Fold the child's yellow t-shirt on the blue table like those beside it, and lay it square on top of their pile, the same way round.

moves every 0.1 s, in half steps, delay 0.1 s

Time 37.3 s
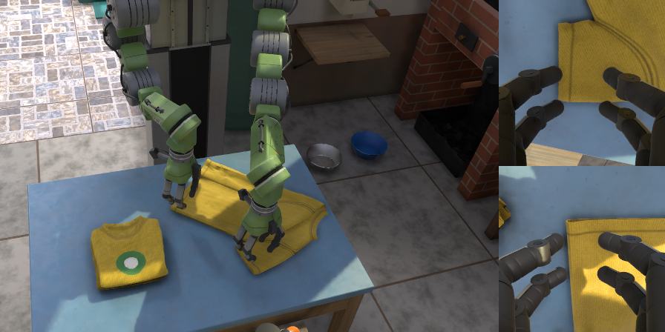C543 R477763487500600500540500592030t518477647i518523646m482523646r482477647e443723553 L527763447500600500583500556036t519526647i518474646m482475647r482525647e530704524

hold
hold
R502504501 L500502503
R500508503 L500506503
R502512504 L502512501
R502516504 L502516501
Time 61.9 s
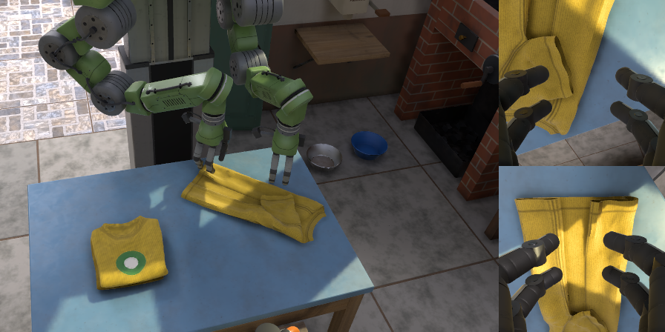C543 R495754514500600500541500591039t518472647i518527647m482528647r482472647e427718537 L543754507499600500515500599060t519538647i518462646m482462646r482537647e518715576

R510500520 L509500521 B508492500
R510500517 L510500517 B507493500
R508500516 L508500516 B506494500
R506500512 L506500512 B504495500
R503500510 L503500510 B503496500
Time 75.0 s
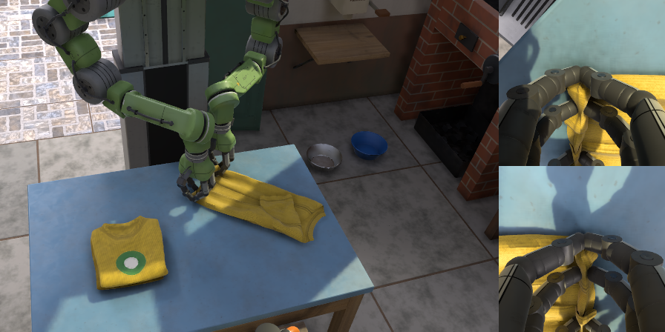C543 R486773499502600504409500541000t519498646i518507646m482512647r482493647e418707534 L499773526498600496591500460000t519503647i518494648m482490647r482508647e530714599

R501480498 L500482500
R502476497 L501476498
R504472498 L503472500
R507470497 L506472499
R510468497 L508468496
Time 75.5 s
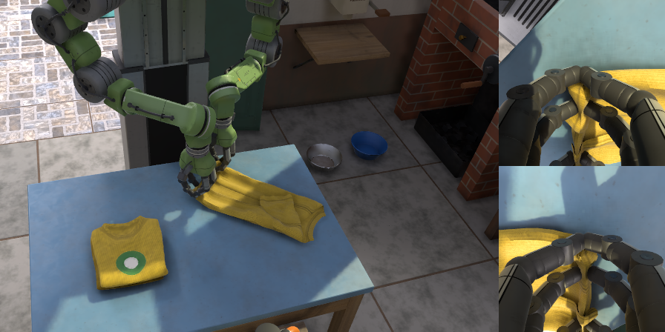C543 R487767498502600503409500541000t519498646i518507646m482512647r482493647e418706533 L499767526498600496591500459000t519503647i518494648m482490647r482508647e530713599

R511468495 L511468495
R513466492 L512466494
R516468492 L516466492
R519468491 L519468491
R521468491 L521470491
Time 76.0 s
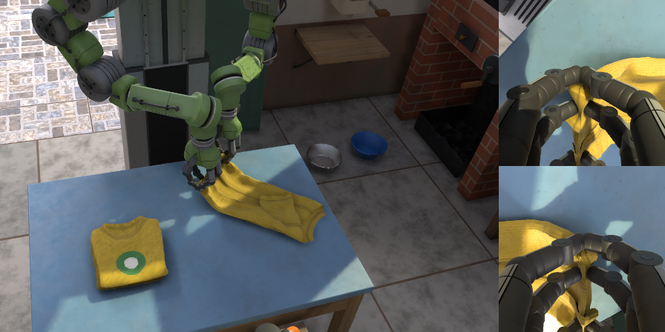C543 R491759497502600503409500541000t519498646i518507646m482512647r482493647e422703531 L503759524498600496591500459000t519503647i518494648m482490647r482508647e527711599

R521470491 L523470489
R524472490 L524472488
R525474489 L525474489
R528474486 L528476488501500498500
R531476485 L529476487
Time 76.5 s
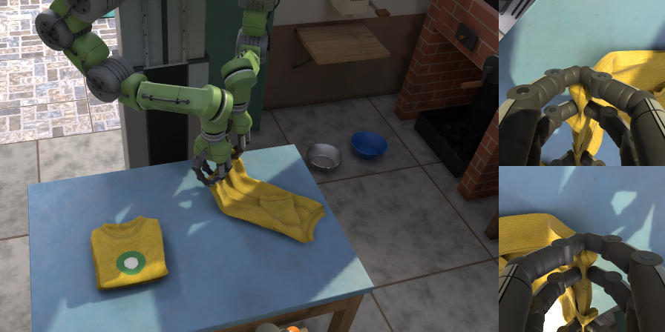C543 R497751494501600504409500541000t519498646i518507646m482512647r482493647e428701528 L509751522498600496591500459000t519503647i518494648m482490647r482508647e521710597

R532476486 L531478485
R532478486 L533480485
R533480485 L533480485
R535484483 L535482486
R536486484 L536486484
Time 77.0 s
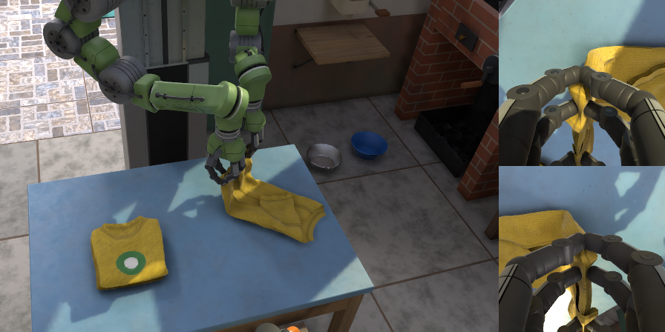C543 R506746490501600503409500541000t519498646i518507646m482512647r482493647e437698523 L518746518499600497591500459000t519503647i518494648m482490647r482508647e515709592

R536486484 L537488483
R536488484 L536488484
R532492486 L532492486
R527494487 L525494489
R520496490 L520496492e498492486
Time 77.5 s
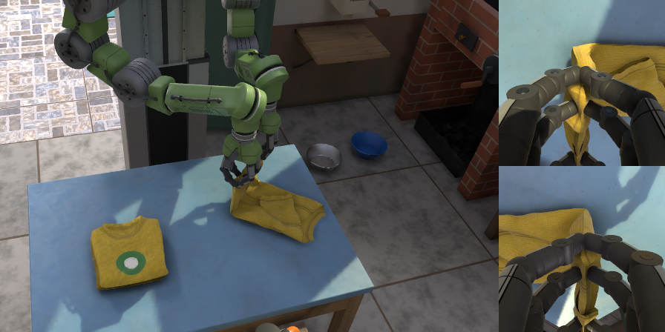C543 R515743486501600504409499541000t519498646i518507646m482512647r482493647e447695519 L528743513498600497591500459000t519503647i518494648m482490647r482508647e511708586

R515496493 L515496493e497490490
Re508502496 L507498497
hold
hold
hold
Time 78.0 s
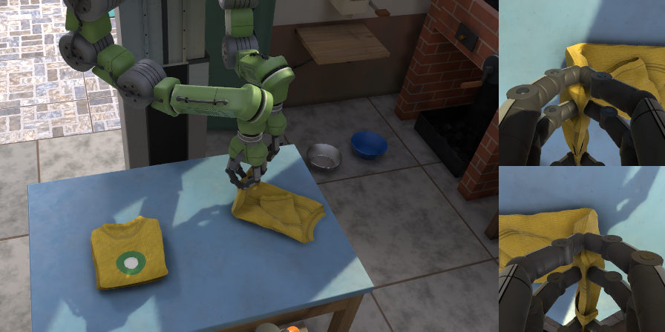C543 R518743484501600504409500541000t519498646i518507646m482512647r482493647e450695517 L530743512499600497591500459000t519503647i518494648m482490647r482508647e511707583

hold
hold
hold
L497498500
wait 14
R504500498 L506498499
R511498495 L512498497
R520498492 L519498491
R525498489 L524500490
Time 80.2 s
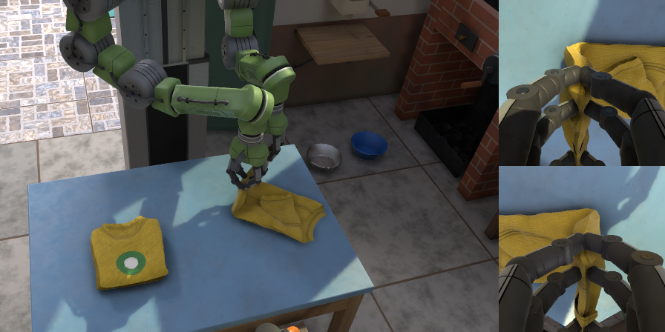C543 R519743484501600503409500541000t519498646i518507646m482512647r482493647e451695516 L532743512499600497591500459000t519503647i518494648m482490647r482508647e511707582

R529500487 L531502488e501496478
R533500485 L535502486e502494477
R536504484 L535502483e504496474
R535506486 L533506485
R533506485 L533506485
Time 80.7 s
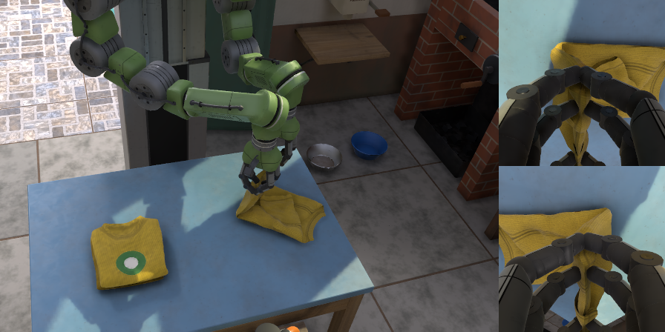C543 R527743480501600504409499541000t519498646i518507646m482512647r482493647e459693512 L540743508498600497591500459000t519503647i518494648m482490647r482508647e512706576

R532508486 L534508487
R532510486 L532510486
R529512487 L529514487
R529514487 L529514487
R528516488 L528516488
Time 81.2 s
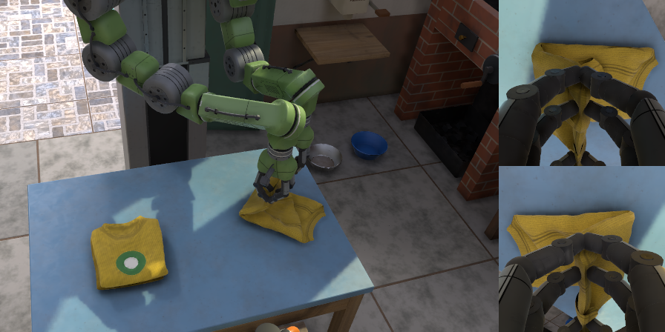C543 R537746476501600504409499541000t519498646i518507646m482512647r482493647e467691508 L549746504498600497591500459000t519503647i518494648m482490647r482508647e514709569

R527516487 L528516488e511506481
R524518488 L525518489e509500484
R523520489 L523518489
R521522491 L521520491
R519522491 L519522491
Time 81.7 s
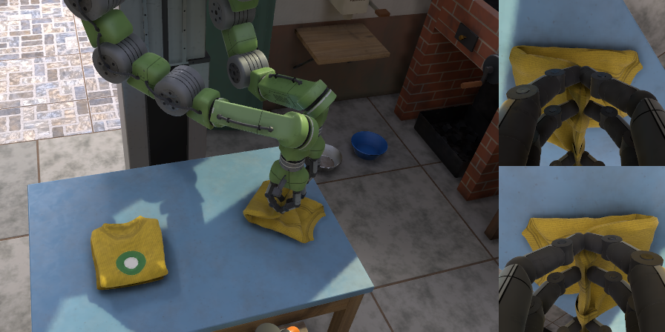C543 R544751473501600504409499541000t519498646i518507646m482512647r482493647e474690505 L557751500498600497591500459000t519503647i518494648m482490647r482508647e517710564

R517522493 L517524493
R515524493 L515526493
R515526493 L515526493
R512526494 L512526494
R508526496 L510526497
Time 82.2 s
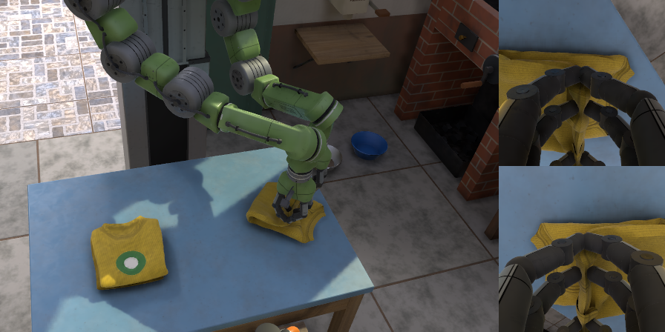C543 R549758470501600504409499541000t519498646i518507646m482512647r482493647e480689502 L562758498499600497591500459000t519503647i518494648m482490647r482508647e519713561

R507526497 L507524497
R504524498 L504524498
R503522500 L503522500
R500520500 L500520500
R500514500 L500516500
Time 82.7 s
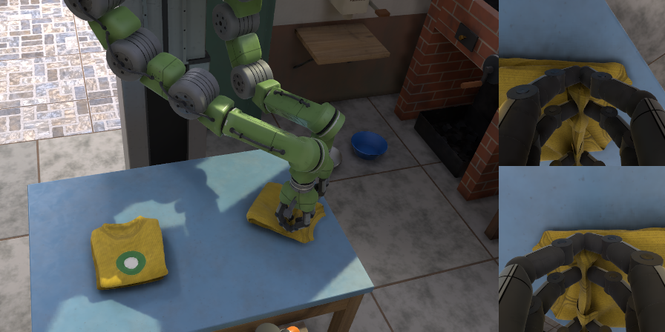C543 R551765469501600504409499541000t519498646i518507646m482512647r482493647e483688501 L564765497499600497591500459000t519503647i518494648m482490647r482508647e520715561

R497512500 L498512499
R497506500
hold
hold
hold
hold
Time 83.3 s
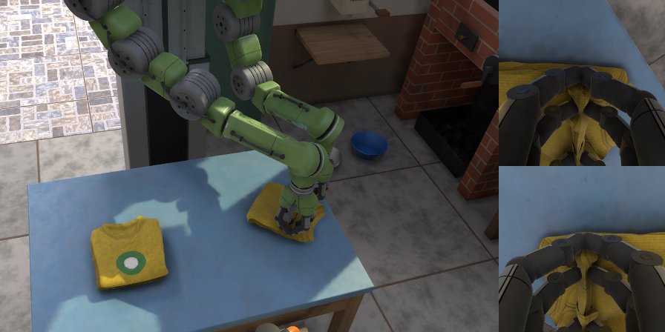C543 R552768469501600503409500541000t519498646i518507646m482512647r482493647e483689501 L564768497499600497591500459000t519503647i518494648m482490647r482508647e520716561

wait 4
Ri500459469 L499500502i500546463
R500500500t500519487i500469479m500465478r500534477 L500500500t500478485i500536474m500536476r500466477
R501500498498500496500t500497497i500494494m500489493r500508493 L502500501498500496500t500501496i500508492m500510493r500491493
R501498498496500492500t500480501i500516500m500511499r500485499 L503498500496500492500t500519500i500484498m500487499r500514499
R503496500495500489500t500478502i500521502m500515500r500481500 L503496500495500489500t500521500i500479499m500483499r500518499
R507494497495500486500t500483502i500522503m500518501r500480501 L504494498494500488500m500480501r500520501
R507496497495500486500i500510502m500509501r500490501 L508496496495500486500m500490501r500510501
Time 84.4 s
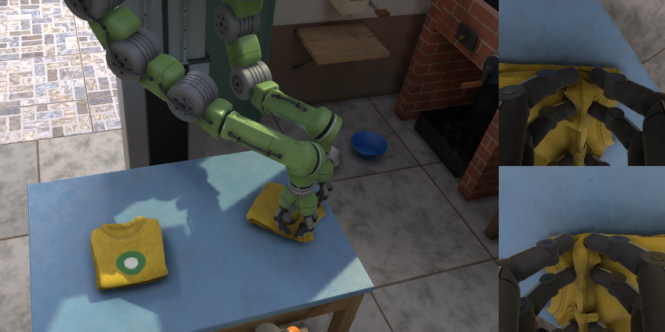C543 R553768469506600501409505541019t519481646i518517645m482518646r482483646e481691502 L565768496503600495591495459018t519518646i518485646m482483646r482517646e519717562

R508496496494500488500i500503500m500503500r500497500 L509496494495500486500m500497500r500503500
R511494495492500487500m500499500r500501500 L511496495495500486500m500501500r500499500
R511496495493500485500 L511496495493500485500
R511496495495500486500 L514494495493500485500
R515492493495500486500r500501500 L514492495493500485500
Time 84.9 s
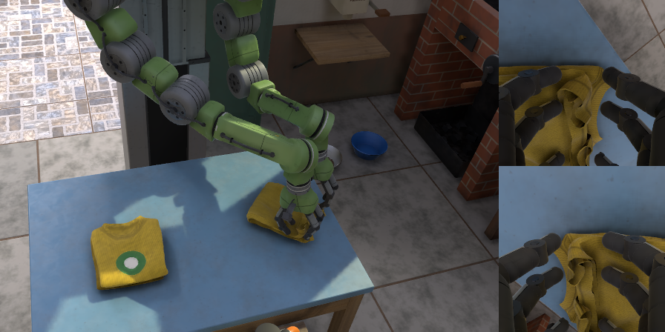C543 R556767467517598496410518540036t519474647i518526646m482527647r482473647e476696504 L569767495515598490590482460036t519526646i518474646m482473646r482527646e517718565

R516492492493500485500 L515492493494500488500
R515494493493500485500 L515496493494500488500
R512496494494500488500 L515496493494500488500
R512498494497500490500 L514496495495500489500
R514496495497500493500 L511496495497500490500
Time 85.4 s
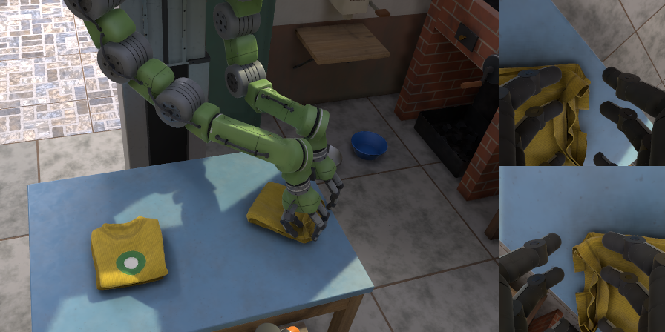C543 R561766465529595491413530539036t519474647i518526646m482526646r482474647e474699505 L573766493526595484587470461036t519526646i518474646m482474646r482526646e516719566

R512496494496500495500 L511498495
R511498495498500496500 L512498494
R512498494 L514498495
R514496495 L512496494
R511496495 L511494495
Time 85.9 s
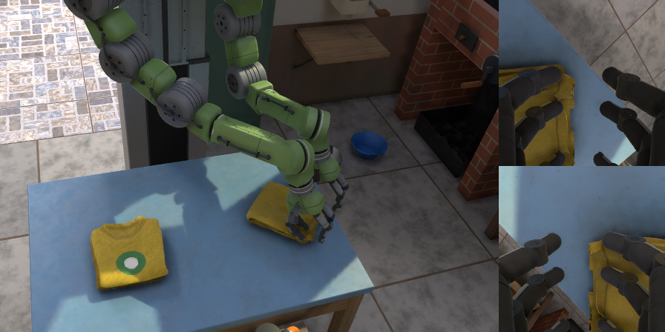C543 R565766463533594489414534538036t519474647i518526646m482526646r482474647e476698504 L577766491530594483586466462036t519526646i518474646m482474646r482526646e516719565

R510488497 L510488497
R504482498 L507480497
R501468498 L501470498
R496460502 L496460502
R488450506 L486452505
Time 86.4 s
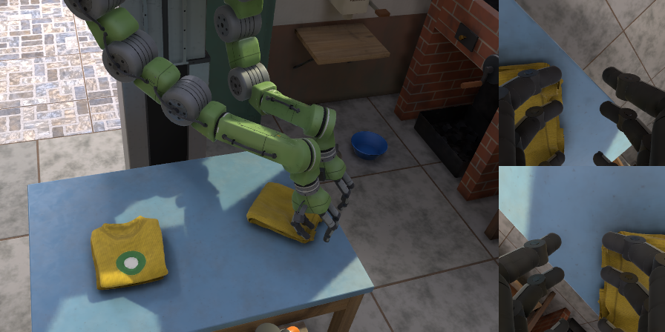C543 R567762462533594489414534538036t519474647i518526646m482526646r482474647e478695503 L580762490530594483586466462036t519526646i518474646m482474646r482526646e518719563

R477448511 L479448509
R467450515 L467450515
R457456518 L456454520
R449464522 L449464522
R446472523 L448472524500500500500
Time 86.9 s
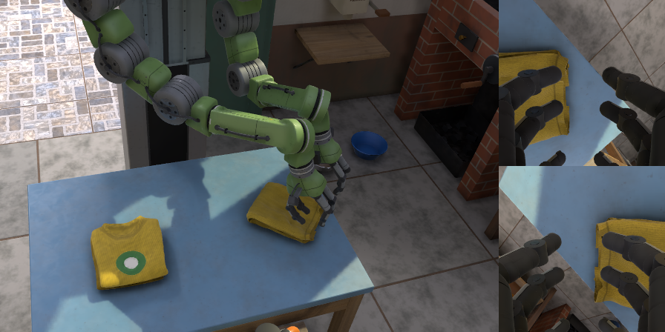C543 R561750465533594489414535538036t519474647i518526646m482526646r482474647e472698506 L574750493530594483586466462036t519526646i518474646m482474646r482526646e516716566

R452482522 L453482520
R463490517 L462490515
R479496509 L479496509
hold
hold
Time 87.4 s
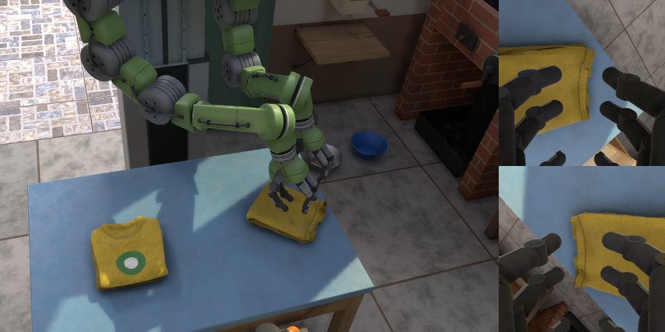C543 R551745470533594489414535538036t519474647i518526646m482526646r482474647e463702511 L563746497530594483586466462036t519526646i518474646m482474646r482526646e513715572

hold
R488500506500500497500t500497500i500503500m500503500r500497500 L489498505500500497500t500504500i500497500m500497500r500503500
R478500514498500496500t500493500i500507500m500507500r500493500 L476500510496500495500t500507500i500493500m500493500r500507500
R468502521496500492500 L465502514496500492500r500506500
R462504525495500489500 L458504517495500489500m500496500
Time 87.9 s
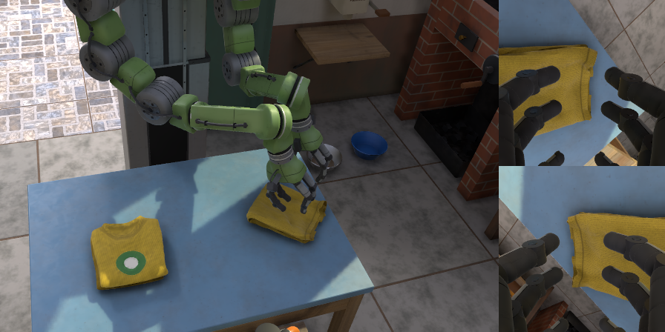C543 R549746470534593489415536538042t519471647i518529646m482529647r482471647e460703512 L562746498531593482585464462042t519529646i518471646m482471646r482529646e512715575

R457510525495500489500 L454510519495500489500
R455514524494500488500 L453514518494500488500
R456516523494500488500 L454516519495500486500
R456516523495500486500 L454516519495500486500
R458518521495500486500 L456518520494500488500
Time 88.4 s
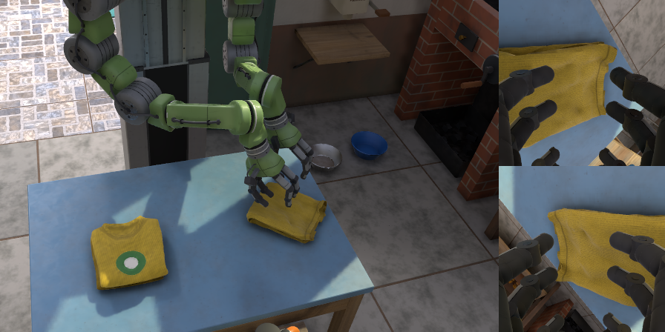C543 R539748476543589484419546536050t519467647i518533646m482533647r482467647e445711520 L551749502541589478581454464050t519533646i518467646m482467646r482533646e512714589

R458522521495500486500 L456522520494500488500
R458528521493500485500 L456528520493500485500
R457532518493500485500 L457532518493500485500
R461536516493500485500 L463534517493500485500
R468536514493500485500e442520529 L469536515495500486500e529496501
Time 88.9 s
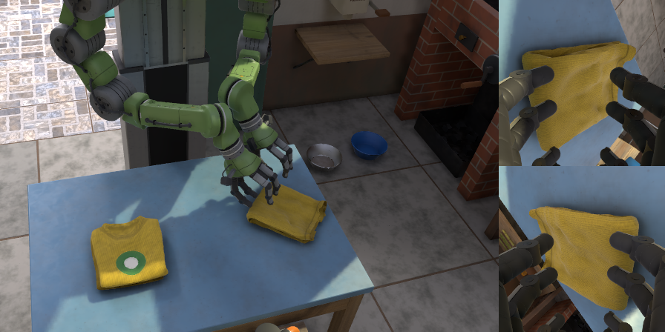C543 R528755482554582480426558534050t519467647i518533646m482533647r482467647e427716529 L540755507552581473574442467050t519533646i518467646m482467646r482533646e523712598

R477532511495500489500 L479530509495502489500
R486520505497500493500 L486520505
R493518503498500496500 L490514503498500499500
R493520503 L493516503498500499500
R494516505500500497500 L493516503500500497500
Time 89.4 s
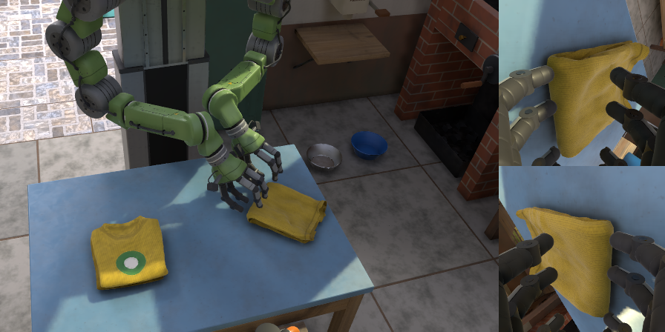C543 R523762484561576477431565531050t519467647i518533646m482533647r482467647e417719534 L535761509558576470569435469050t519533646i518467646m482467646r482533646e531711598

R494516505497500498500e493510503 L492520504500500497500e507512493
R495514504 L493518503500500497500
R495510504 L496510502
R499500502
hold
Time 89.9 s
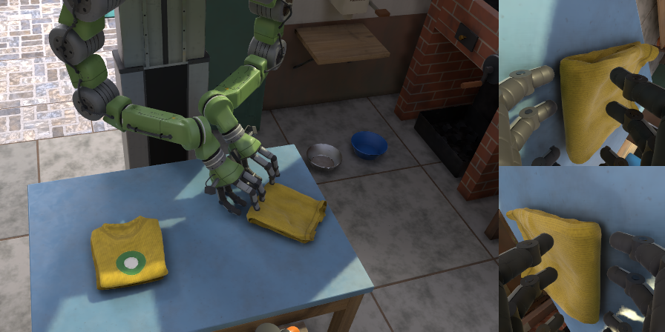C543 R522766485561575475431566530050t519467647i518533646m482533647r482467647e415722535 L534766510560574470568433470050t519533646i518467646m482467646r482533646e532713596

hold
hold
R500506500 L500502500
R500508500 L500504500498500499500
R500502500 L500506500
R501500498 L501506498
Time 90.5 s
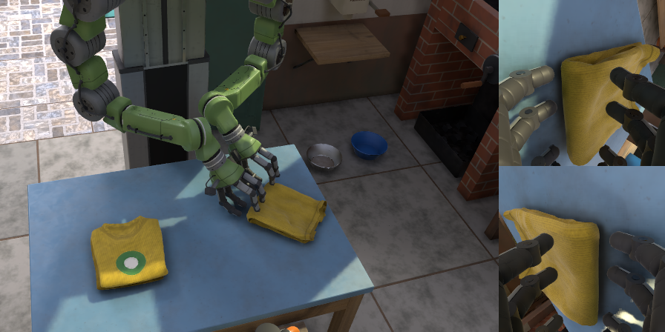C543 R523767485561575475431566530050t519467647i518533646m482533647r482467647e415723535 L534766510560574469568433470050t519533646i518467646m482467646r482533646e532713596

R502502497498500499500 L504506498500500497500
R505506496 L505506496
R510504497497500498500 L508504496500500497500
R511502498 L509500494500500497500
R512498497 L511500495
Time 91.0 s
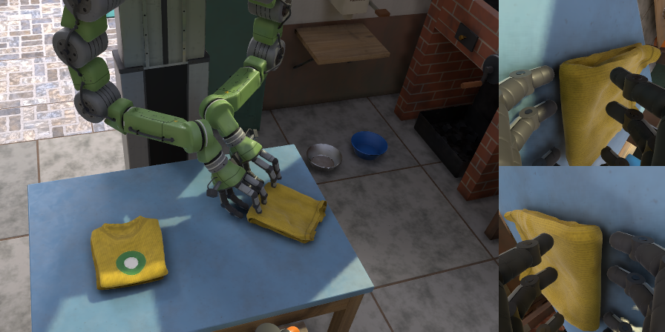C543 R524767484562574474432567529050t519467647i518533646m482533647r482467647e416724534 L535768509561573469566431470050t519533646i518467646m482467646r482533646e532714596

R511498495500500497500 L511500495498500499500
R511500495 L511500495
R508500496 L510498497
R508498496 L510498497
R505500496 L507500497
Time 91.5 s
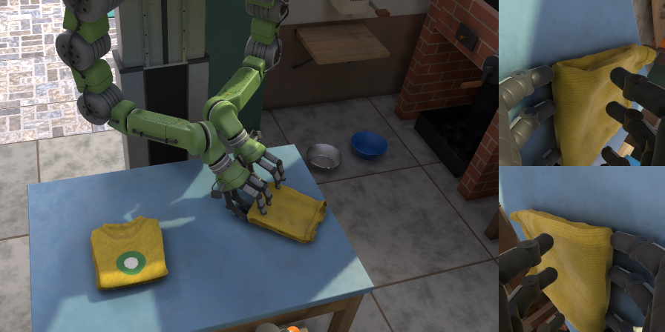C543 R527767483563573474433568529050t519467647i518533646m482533647r482467647e418724533 L538768508562572469566431471050t519533646i518467646m482467646r482533646e530714597

R504500498 L504500498
hold
Re504514498
hold
hold
Re504514498
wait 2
R496500502500500503500t500501500i500499500m500499500r500501500 L496500502500500503500i500501500m500501500r500499500
R493502503502500504500t500507500i500494500m500493500r500507500 L493500503502500504500t500494500i500506500m500506500r500494500
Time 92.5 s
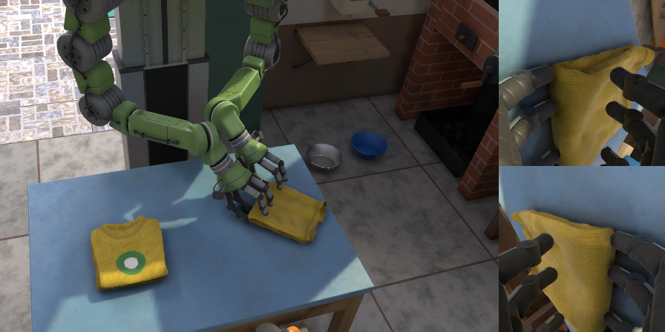C543 R528767482563573474433568529050t519467647i518533646m482533647r482467647e419725532 L539768507562572469566431471050t519533646i518467646m482467646r482533646e529714598

R489502505t500511500i500489500m500489500r500511500 L490502503t500489500i500511500m500511500r500489500
R488502506502500501500t500508498i500488497m500488497r500512497 L489504505t500492499i500512498m500512498r500488498
R488504506t500501500i500499500m500499500r500501500 L488504506t500500501i500501500m500501500r500499500
R489504505t500501501i500498501m500498501r500502501 L488504506t500498501i500502501m500502501r500498501
R489504505t500508498i500491498m500491498r500510498 L489504505t500490498i500512497m500513497r500487497
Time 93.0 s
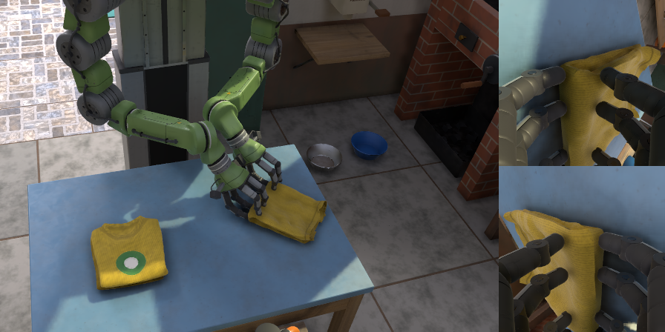C543 R526768483561575475432566530030t519477646i518523645m482522645r482478645e418724533 L537769508561573469567432470031t519524646i518477645m482478646r482522645e530714597

R490502503t500501500i500499500m500499500r500501500 L490504503t500498499i500501500m500501500r500499500
R493502503t500499500i500500501m500501500r500499500 L493502503t500501500i500499500m500499500r500502500
R496502502m500504502 L496502502i500495502r500506502
Ri500501501r500498501
hold
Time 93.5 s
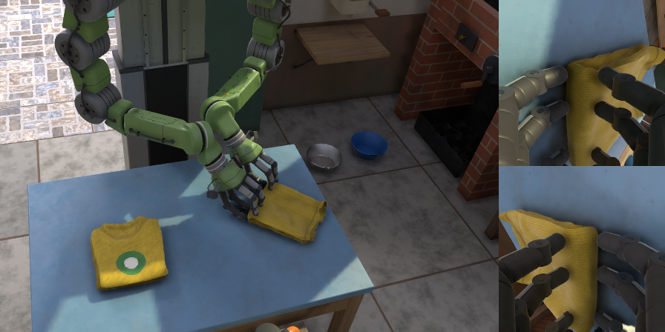C543 R524769484562575475432566530028t519478646i518522647m482522646r482479646e416724534 L535770509561573469567432470028t519522646i518479646m482479646r482521646e531714596

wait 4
R500500500
hold
hold
hold
R500506500t500504501i500495500m500494500r500505500 L500500500t500496500i500505500m500504501r500495500
R501506498502500501500 L500500500500500503500
R501502498t500505500i500495500m500494500r500505500 L501502498t500496500i500505500m500504500r500495500
R504498498502500501500t500506500i500494500m500494500r500505500 L503504500500500503500t500496500i500505500m500506500r500494500
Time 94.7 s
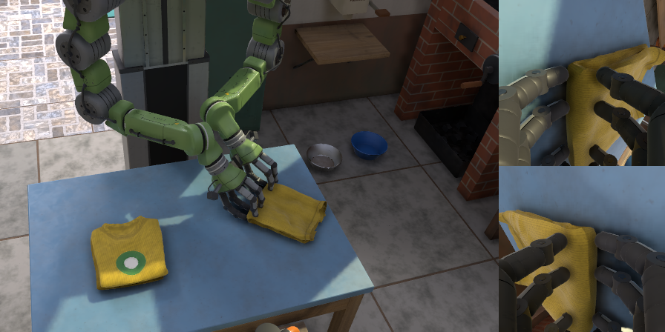C543 R524770484561575475431566530022t519481647i518519647m482519647r482481647e417725534 L535770509560574469567433470023t519519646i518481647m482481647r482519647e531714597

R504502498500500503500t500506500i500494500m500494500r500505500 L503504500t500496500i500505500m500506500r500495500
R502504497500500503500t500506500i500494500m500494500r500506500 L503504500502500501500t500496500i500505500m500505500r500494500
R501504498t500506500i500494500m500494500r500506500 L502504497500500503500t500496500i500505500m500506500r500494500
R501504498502500501500t500507499i500494499m500493499r500506499 L501502498500500503500t500496501i500505500m500506500r500494500
Rt500507499i500493499m500493499r500507499e508514496 L503502500t500496500i500506499m500506499r500493499
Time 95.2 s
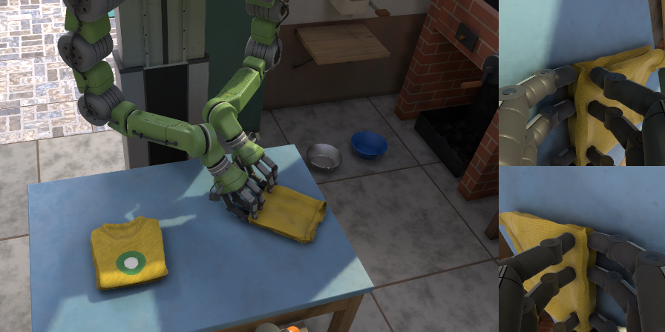C543 R525771483560576476430565531009t519488648i518512647m482512648r482487647e419725533 L536771508559575470569434469010t519513646i518488647m482487647r482513647e529714597

R503502500500500503500t500508499i500492499m500492499r500508499 L503502500502500501500t500495500i500506500m500508499r500492499
R503502500500500503500t500503499i500497499m500492499r500503499 Lt500494500i500506500m500508499r500491499
Rt500511495i500485493m500485493r500516493 Lt500494500i500506500m500503499r500496499
Rt500524487i500468481m500469481r500533481 L500500500t500493499i500508499r500496497
Rt500534478i500456468m500457467r500546467 Lt500495498i500506497m500508497r500490496
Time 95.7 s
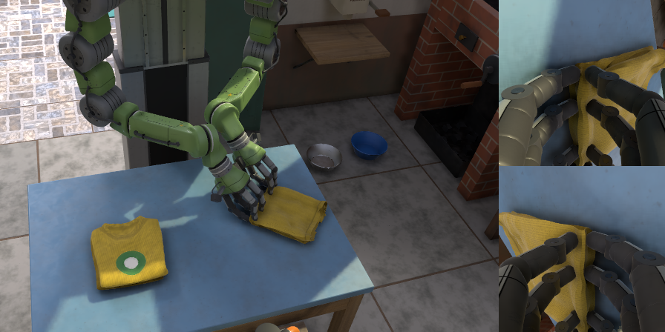C543 R526771483559577476429563531004t519491648i518511648m482507648r482487648e420725532 L537771508558576471570435469002t519509648i518491649m482490648r482512649e528714598

Rt500535477i500454466m500456465r500548465 Lt500483491i500524486m500526487r500472486
Lt500472482i500539472m500540474r500458473
Lt500467477i500546463m500547464r500452463
hold
Li500546464r500453464
hold
hold
L500500500
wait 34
R500494500 L500496500500500503500
R500488500502500501500 L502488501
R502480501500500503500 L503480500500500503500
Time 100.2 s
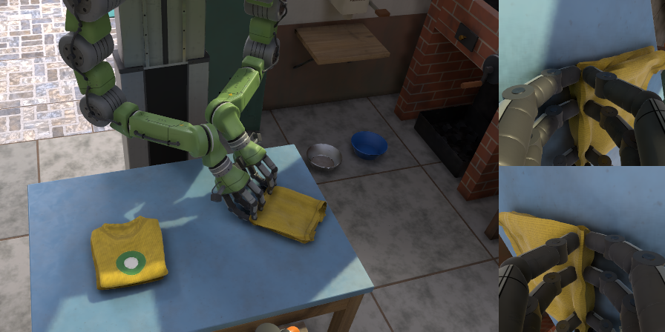C543 R526771483559578476429563531002t518492647i518510647m482507647r482489648e420725532 L537771508557577471570436469000t519507647i518492648m482491648r482509648e528714598

R503474500500500503500 L501476498
R503470500502500504500 L501472498502500504500
R503468500 L501470498
R504468501500500503500e515504493 L503470500
R504468501500500503500e515504493 L503468500502500501500
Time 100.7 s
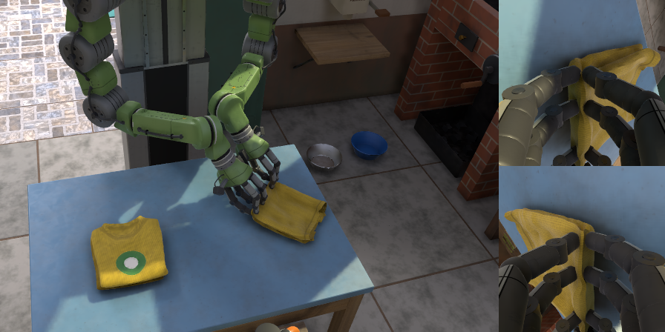C543 R526764483556579477427561532002t518492647i518510647m482507647r482489648e422725531 L538764508555579472572438468000t519507647i518492648m482491648r482509648e527713599

R503468500e515500493 L504468498
R503466500502500501500e515496493 L504468498
R503468500e515496493 L501470498502500501500
R506468499502500501500e516498492 L503470500
R507468497500500503500e519496491 L504468498
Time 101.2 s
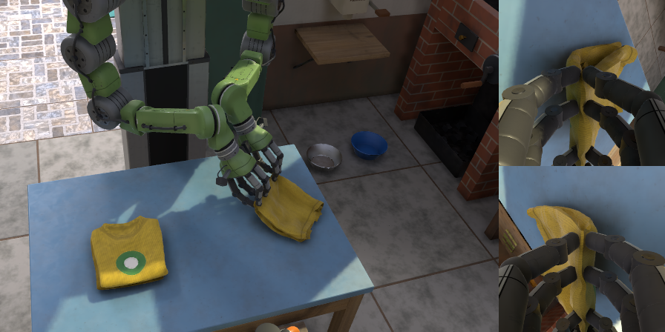C543 R527756483555581478426559533002t518492647i518510647m482507647r482489648e426725529 L539756507554580472573440467000t519507647i518492648m482491648r482509648e525712599

R505470496e519496491 L505468496499500502500
R504470498502500501500e516498492 L504470498500500503500
R504474498502500501500 L503474500
R504478498 L503476500
R503484500 L503484500
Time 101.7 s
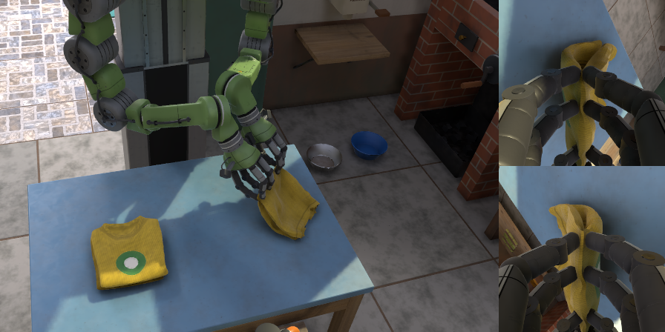C543 R529748482554581479425558533002t518492647i518510647m482507647r482489648e430724527 L540749507552581473574441467000t519507647i518492648m482491648r482509648e523712598

R500490500 L501492498
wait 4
L499498502
hold
R500496500 L499494502
R501488498 L502488501
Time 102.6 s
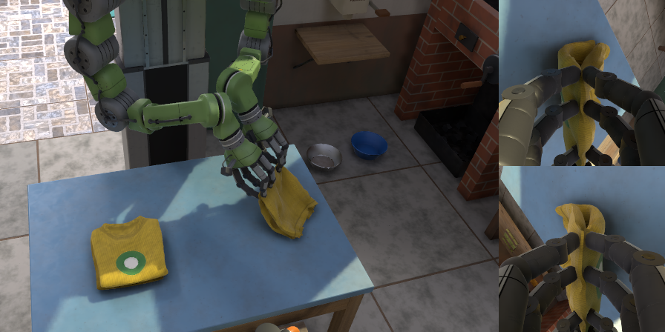C543 R529747482554582479425558533002t518492647i518510647m482507647r482489648e431724527 L540747507553581473574441467000t519507647i518492648m482491648r482509648e523711598

R504476498 L504476501
R504468498 L506466499502500501500
R505462496502502501500 L506460499
R505456494 L507456497
R505456494 L507456497
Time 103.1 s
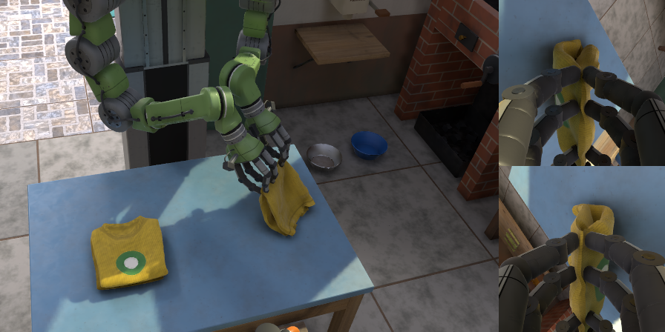C543 R531741481554582479425558533002t518492647i518510647m482507647r482489648e435723525 L542741507552581473574442467000t519507647i518492648m482491648r482509648e521711596

R505458494 L505456496500502500500
R504462495 L504460495
R502464494 L504462495
R501468496500502500500 L502466494500500500500
R501472496 L502472494
